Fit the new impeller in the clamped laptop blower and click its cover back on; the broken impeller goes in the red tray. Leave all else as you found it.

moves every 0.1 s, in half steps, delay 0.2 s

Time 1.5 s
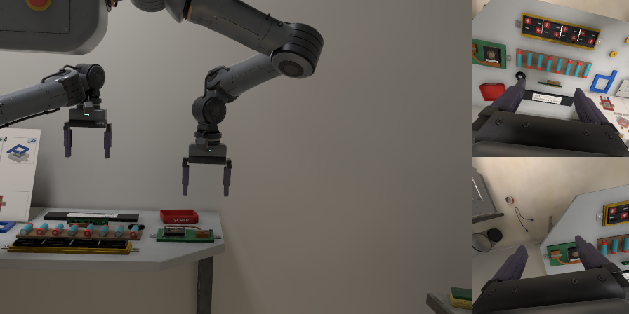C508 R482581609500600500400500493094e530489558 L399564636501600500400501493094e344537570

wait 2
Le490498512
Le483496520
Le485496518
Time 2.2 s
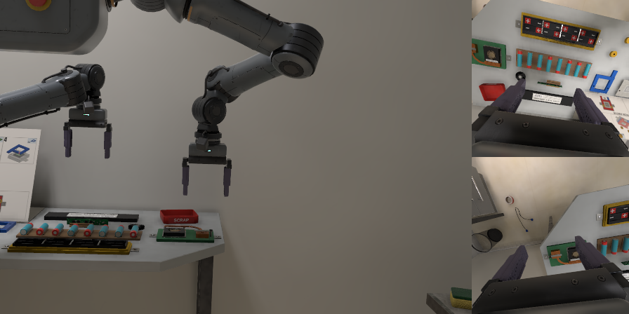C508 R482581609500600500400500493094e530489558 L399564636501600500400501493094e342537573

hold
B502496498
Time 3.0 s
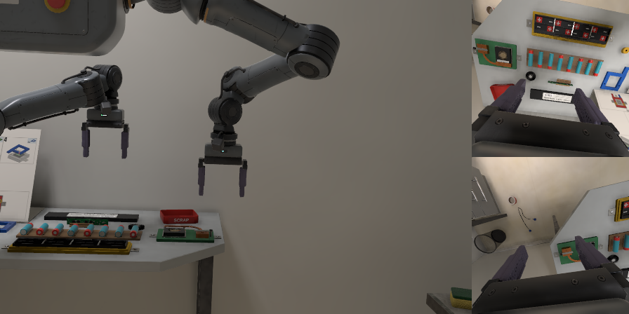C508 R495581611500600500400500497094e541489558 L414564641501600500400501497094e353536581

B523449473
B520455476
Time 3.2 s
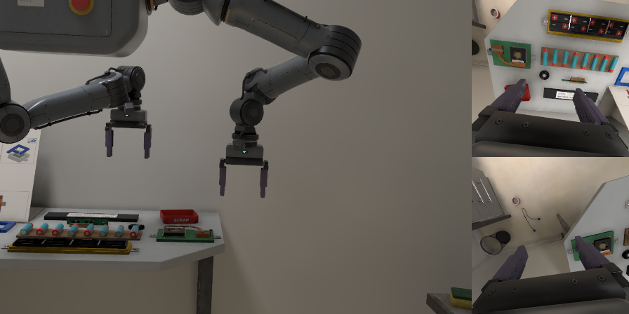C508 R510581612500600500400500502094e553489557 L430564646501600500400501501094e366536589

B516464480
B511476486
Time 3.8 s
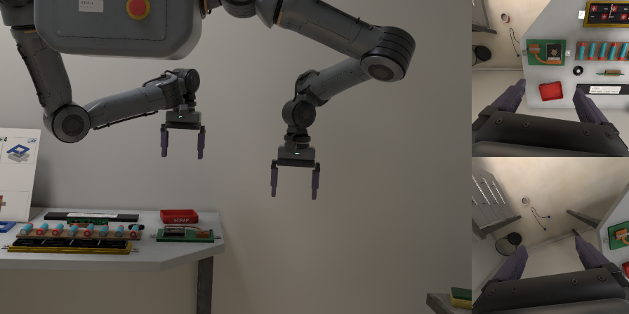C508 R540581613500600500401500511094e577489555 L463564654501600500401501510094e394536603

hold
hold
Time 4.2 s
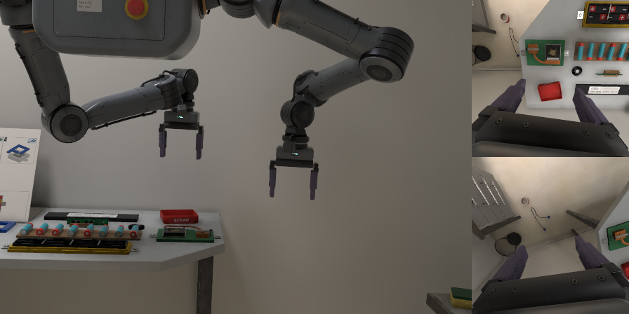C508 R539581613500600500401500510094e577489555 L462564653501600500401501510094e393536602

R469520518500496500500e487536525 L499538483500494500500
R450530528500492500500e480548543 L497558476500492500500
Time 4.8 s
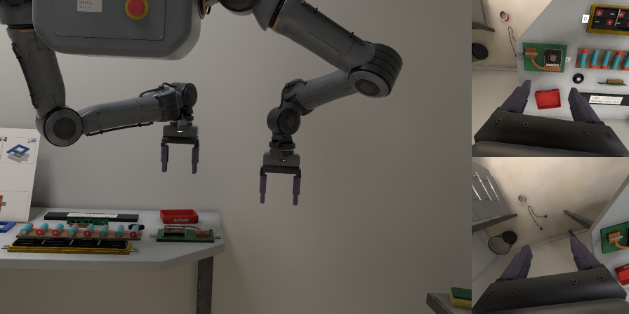C508 R529587619500600500400500505068e573499564 L461576648500600500400500504074e391539597

R443536533500490500500e466534553 L498590472501488498500
R453530528500492500500e465534538 L500582479
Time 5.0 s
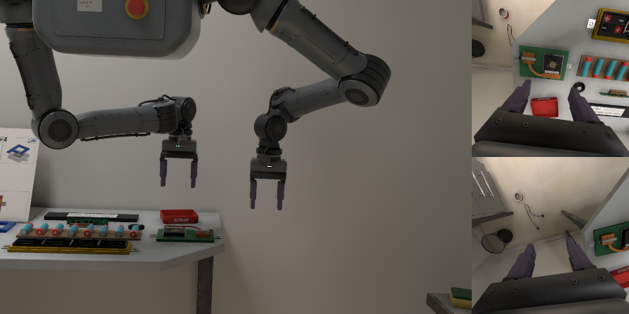C508 R521592623500600500400500501061e569504572 L461587644500600499400500498074e390540592

R458526522500494500500 L499574486500498500500
R466522519500496500500 L500562494
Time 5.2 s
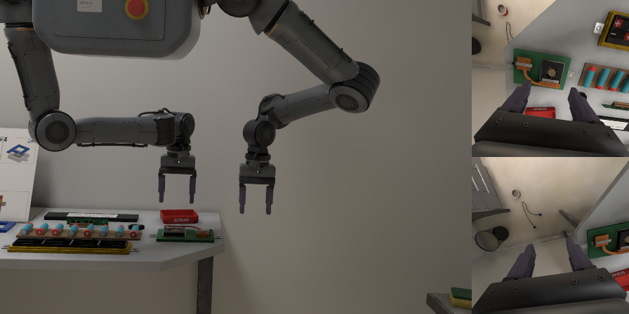C508 R514597627500600500400500497061e565508578 L461597641500600500400500493074e390541588

R477514515502496501500 L501550498
R488508508 L501540498
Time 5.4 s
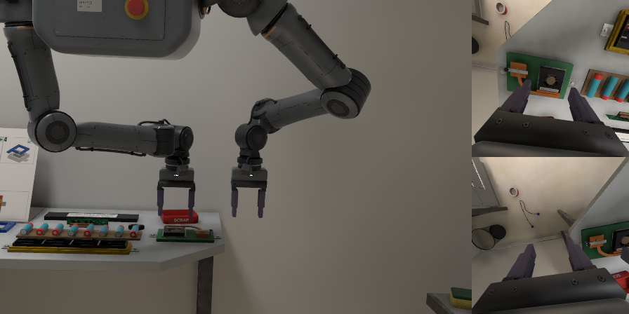C508 R509600630500600500400500494061e561512581 L460605639500600500400500493074e391541585

L503530500
L500516500
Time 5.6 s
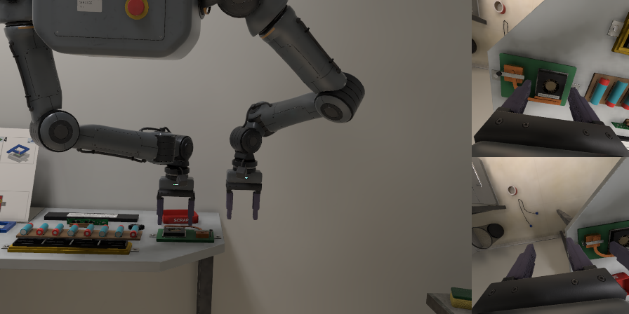C508 R507601632500600500400500493061e559514583 L460611639500600500400500492074e393541583

hold
hold
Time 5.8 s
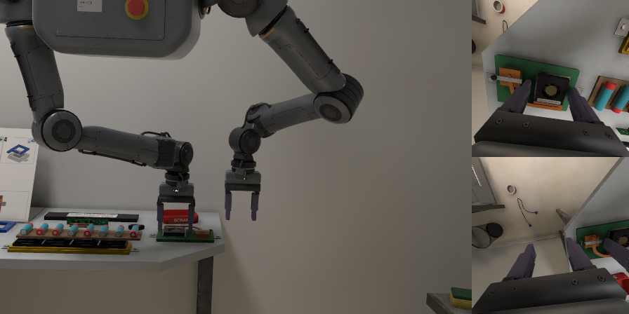C508 R506602632500600500400500492061e559514583 L461615639500600500400500492074e395540583

hold
L499500502
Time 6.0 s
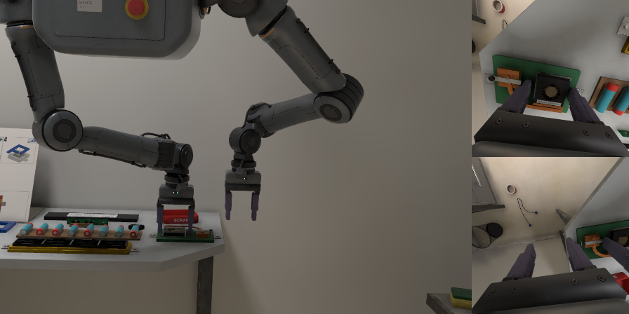C508 R506602632500600500400500492061e559514583 L460615639500600500400500492074e395540583

L497500503
hold
hold
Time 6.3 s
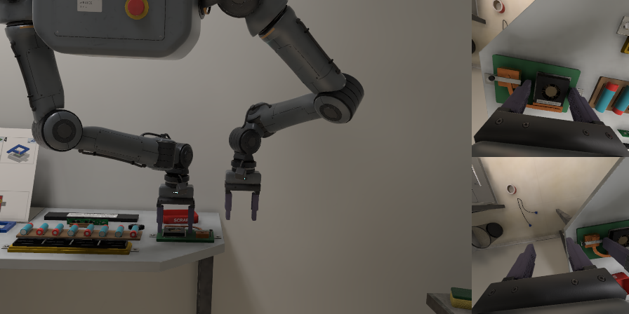C508 R506602632500600500400500492061e559514583 L460615639500600500400500492074e395540583

hold
L500500500500500500460
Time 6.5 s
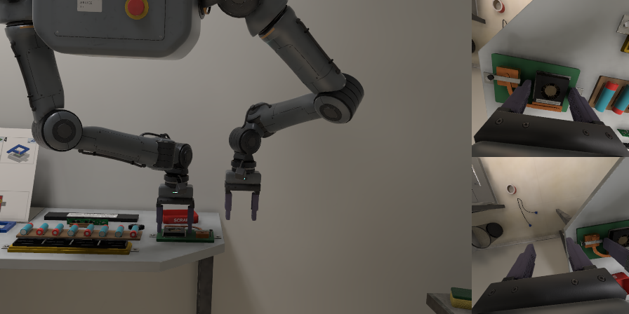C508 R506602632500600500400500492061e559514583 L460615639500600500400500492074e395540583

L500500500500500500460
L500500500500500500460
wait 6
L500500500500500500460
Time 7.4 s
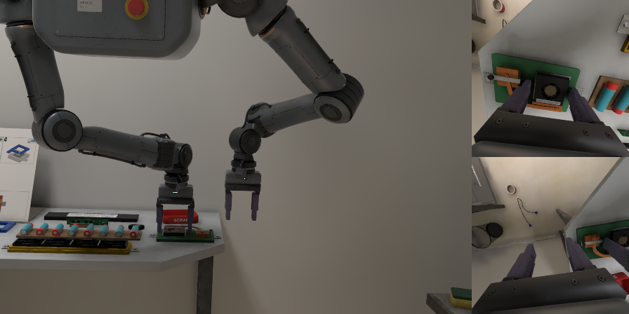C508 R506602632500600500400500492061e559514583 L460615639500600500400500492070e395540583

L500500500500500500490
L500500500500500500490
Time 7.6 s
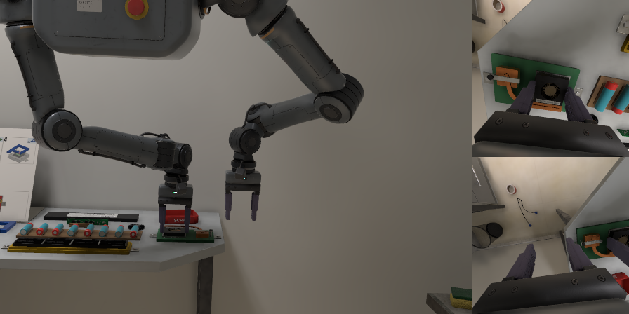C508 R506602632500600500400500492061e559514583 L460615639500600500400500492057e394540583

L500496500500500500490
L500492500
L500484500
L500476500
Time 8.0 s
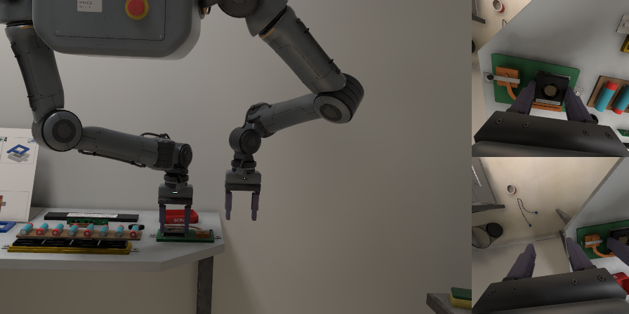C508 R506602632500600500400500492061e559514583 L460615639500600500400500492057e394540583

R489500501 L497474500
R471500504e488502527 L497462500
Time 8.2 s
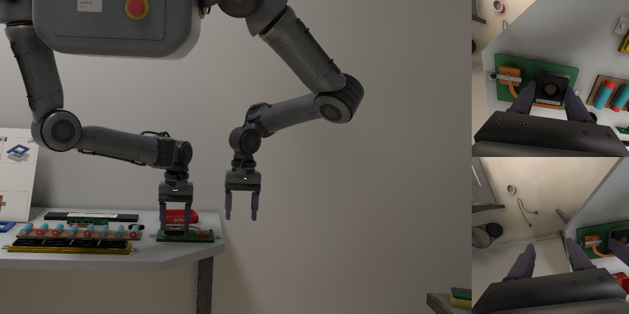C508 R506602632500600500400500492061e559514583 L460613639500600500400500493057e394540583

R448502509e479500550 L477460502
R429504513e466502565 L445468506
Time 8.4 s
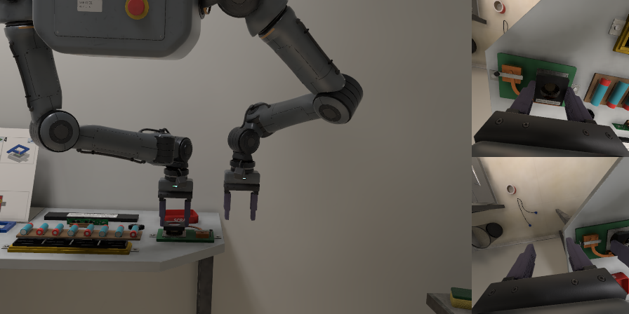C508 R505602632500600500400500492061e558514583 L460610639500600500400500492057e393541583

R410504513e453502578 L417480503
R399504514e441500586 L400490504
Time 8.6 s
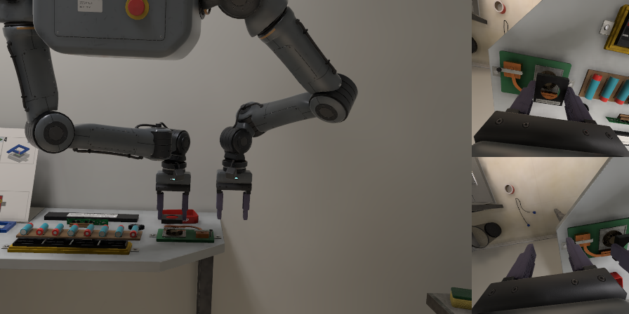C508 R498602633500600500400500492061e556514588 L457605640500600500400500493057e390541584

R401504516e430504577 L395496506
R402506514500502500500e422506568 L397500507
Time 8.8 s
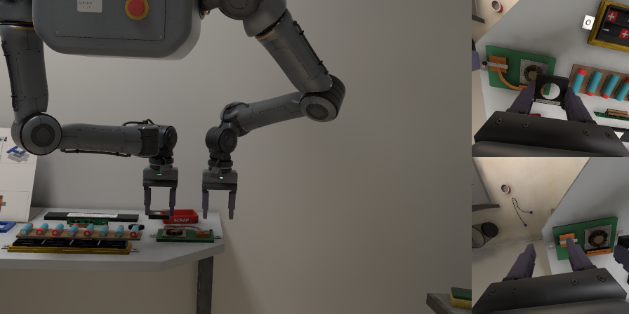C508 R488603635500600500400500492061e551515597 L446603640500600500400500492057e383542581

R409512512e424506556 L397502505
R420520511e428512539 L395502506
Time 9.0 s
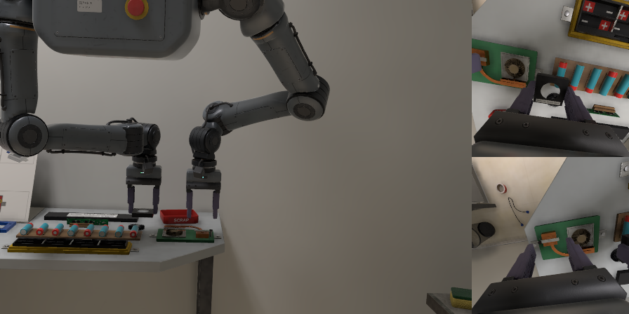C508 R477603637500600500400500493061e544515606 L434603641500600500400500493057e376543577

R443530509e443516518 L397500507
R466540506 L401500506
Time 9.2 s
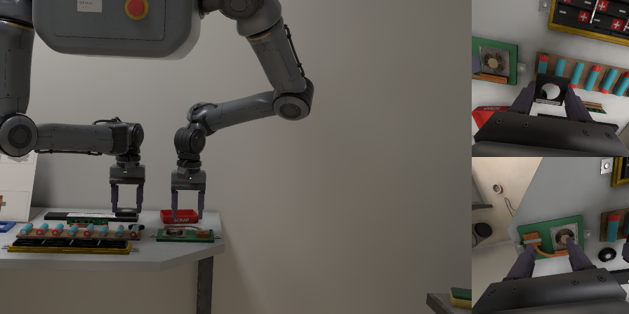C508 R467605638500600500400500493061e535516613 L423603642500600500400500492057e371543572

R486542501 L410500505
R496536499 L418502504
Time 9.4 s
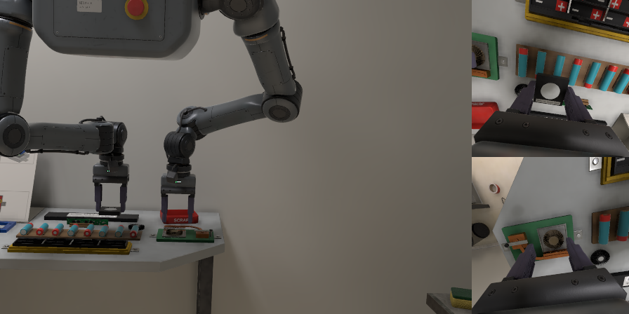C508 R461609639500600500400500493061e529517615 L411603643500600500400500492057e369542566

R500524500 L428502505500502500500
L442500504
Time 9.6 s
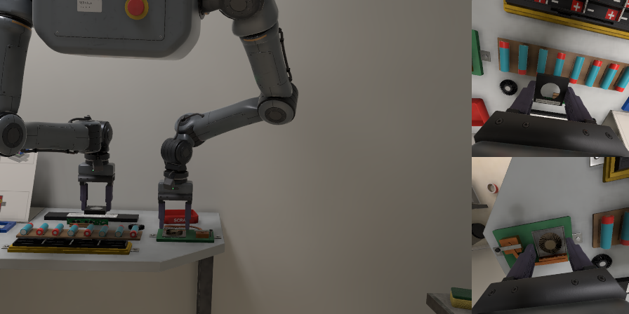C508 R460613639500600500400500493061e526519615 L401603643500600500400500492057e368541562

L455500504
L463500503
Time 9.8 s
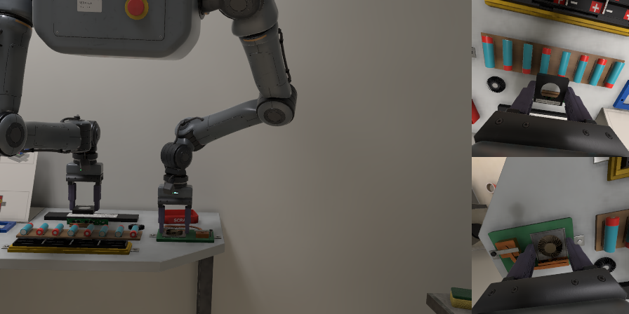C508 R460616639500600500400500493061e525520614 L394603644500600500400500493057e370541559

L475500502
hold
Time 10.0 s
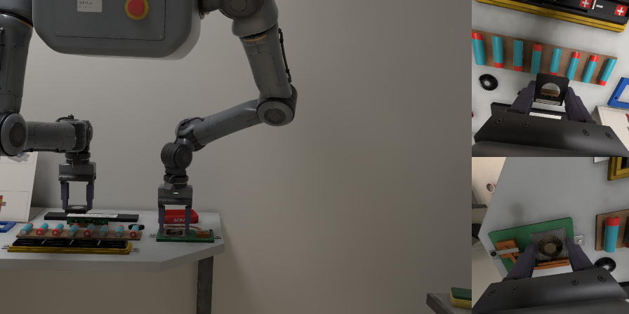C508 R460615639500600500400500493061e525520614 L389603644500600500400500493057e371541557

hold
hold
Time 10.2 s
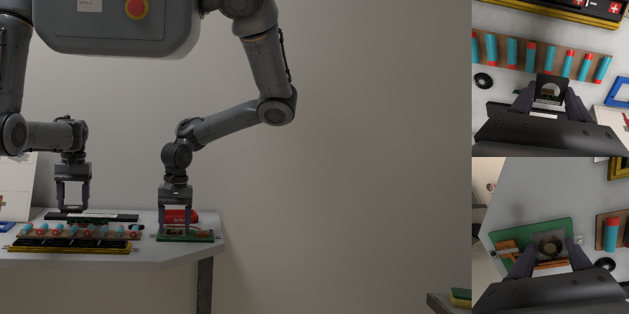C508 R460615639500600500400500493061e525520614 L386603644500600500400500493057e372541557

hold
R500500500500500500482
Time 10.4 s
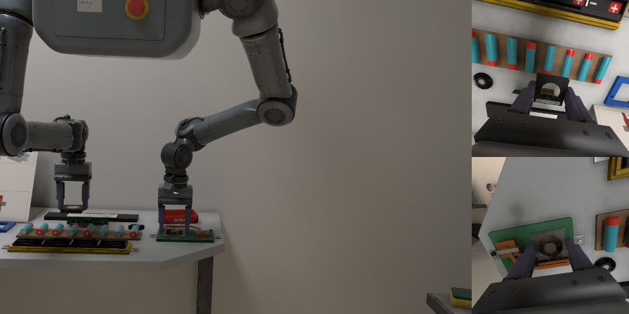C508 R460615639500600500400500493061e525520614 L387603645500600500400500493057e371541557

hold
hold
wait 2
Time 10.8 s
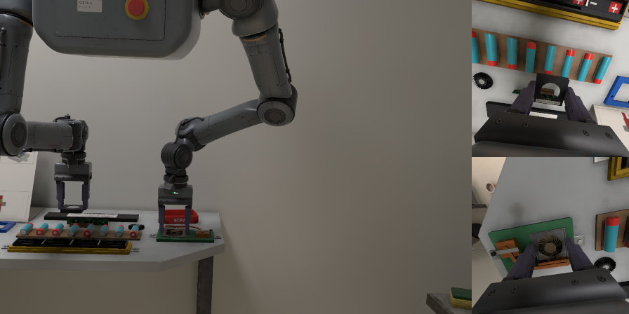C508 R460615639500600500400500493059e525520614 L387603645500600500400500493057e371541557

hold
R500492500
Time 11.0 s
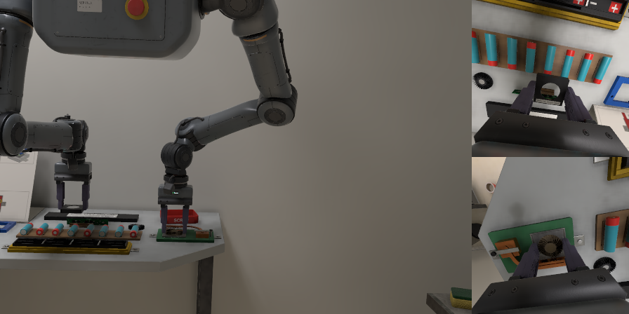C508 R460615639500600500400500493047e525520614 L387603645500600500400500493057e371541557

R500478500
R500468513
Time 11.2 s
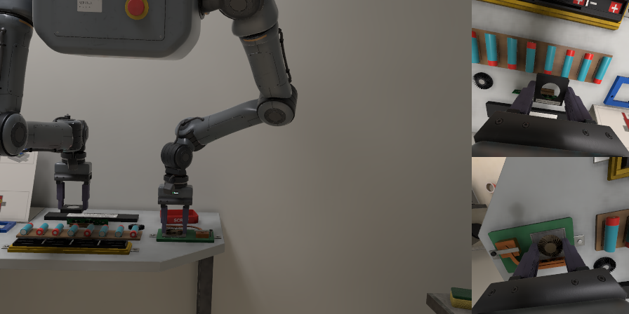C508 R460615639500600500400500493047e525520614 L387603645500600500400500493057e371541557

R500464537
R498470561
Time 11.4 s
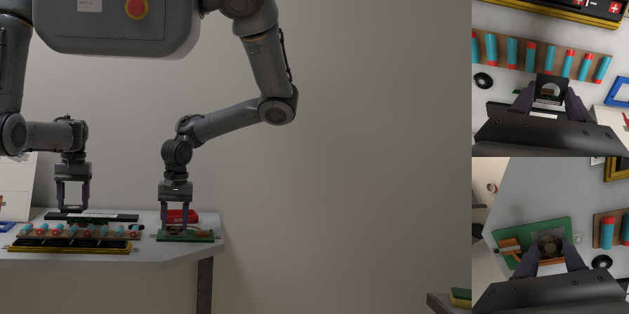C508 R460612640500600500400500493047e526519614 L387603644500600500400500493057e371541557

R497482584
R497492594
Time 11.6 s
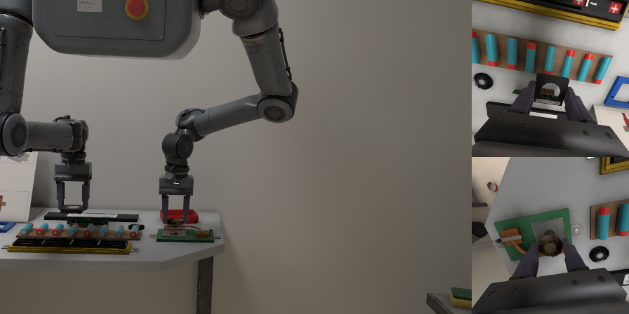C508 R460608645500600500400500493047e526518616 L387603644500600500400500493057e371541557

R496496598
R498498592e450470541
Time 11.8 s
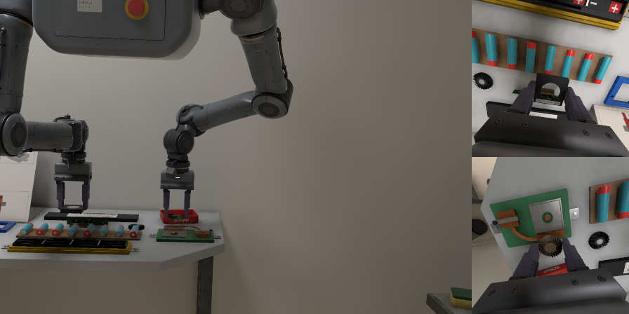C508 R460607655500600500400500493047e523516620 L387603644500600500400500493057e371541557

R499500585
R499502575
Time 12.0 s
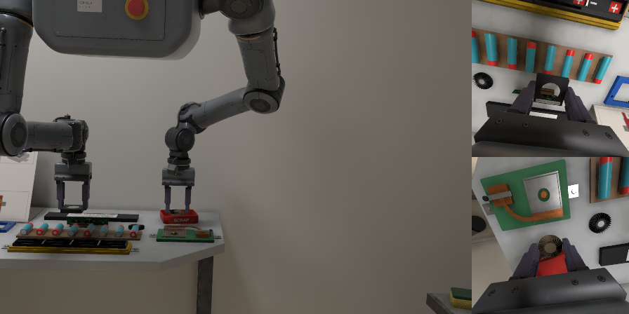C508 R459607666500600500400500493047e517513624 L387603645500600500400500493057e371541557

R497504563
R497508550
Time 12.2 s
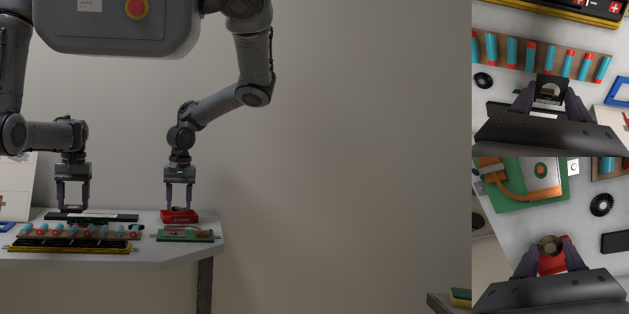C508 R460607675500600500400500493047e512510628 L387603645500600500400500493057e371541557

R500514537
R502514523
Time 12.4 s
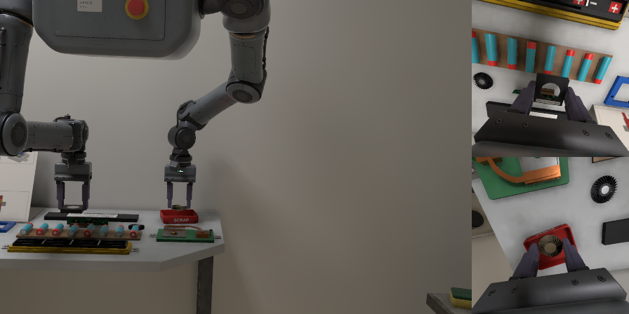C508 R459607681500600500400500493047e506507631 L387603645500600500400500493057e371541557

hold
hold
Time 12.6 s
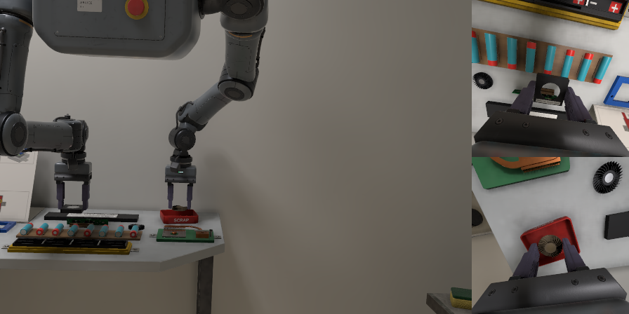C508 R459609685500600500400500493047e500506632 L387603645500600500400500493057e371541557

hold
hold
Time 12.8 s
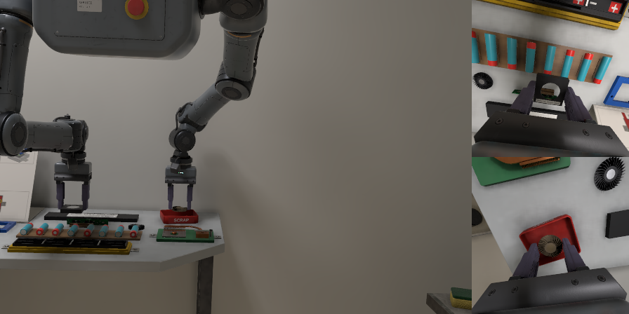C508 R459609685500600500400500493047e498506632 L387603645500600500400500493057e371541557

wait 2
R498500499
hold
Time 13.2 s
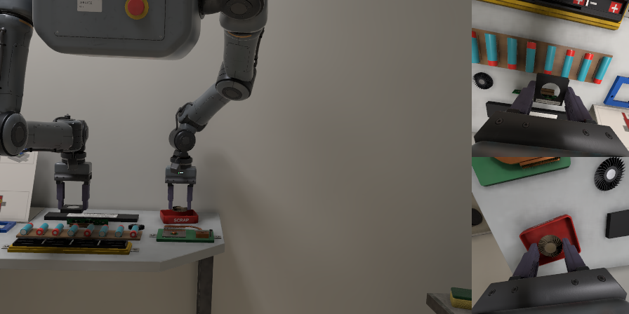C508 R459609685500600500400500493047e499506632 L387603645500600500400500493057e371541557

R497500500
hold
hold
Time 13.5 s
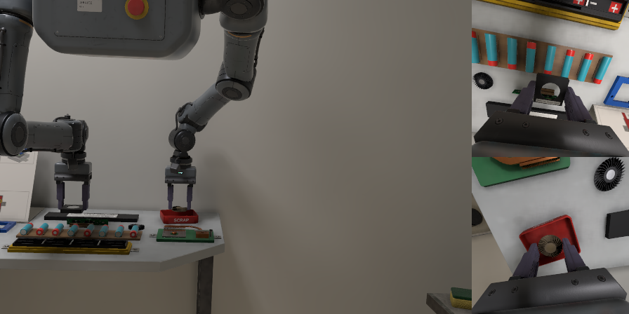C508 R459609685500600500400500493047e499506632 L387603645500600500400500493057e371541557

R500512500
R500526500
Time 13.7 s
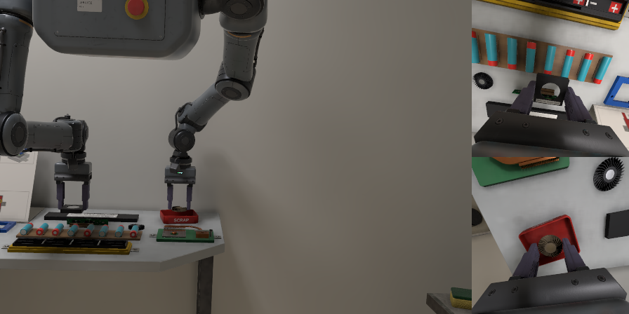C508 R459609685500600500400500493047e498506632 L387603645500600500400500493057e371541557

R500530500
R500526500
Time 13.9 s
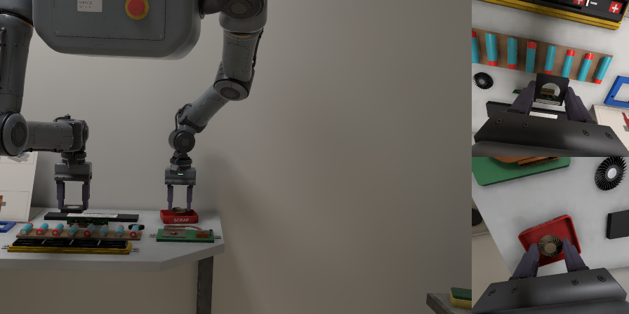C508 R459611685500600500400500493047e497506632 L387603645500600500400500493057e371541557

R502520501
R500514500
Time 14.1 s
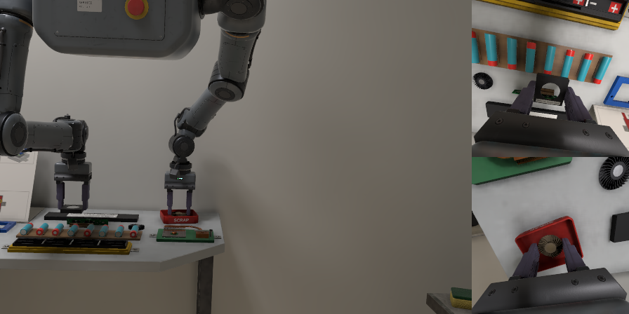C508 R459615685500600500400500493047e494507632 L387603644500600500400500493057e371541557

hold
hold
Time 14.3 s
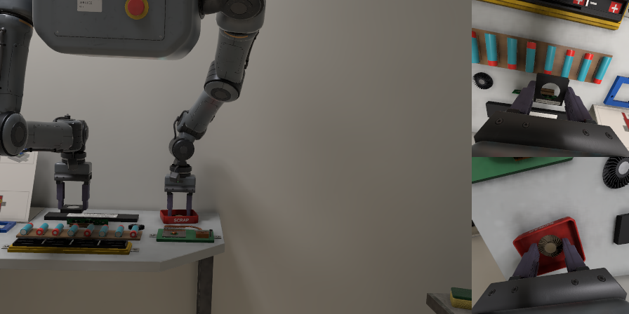C508 R459617685500600500400500493047e491507631 L387603645500600500400500493057e371541557

hold
R500500500500500500514
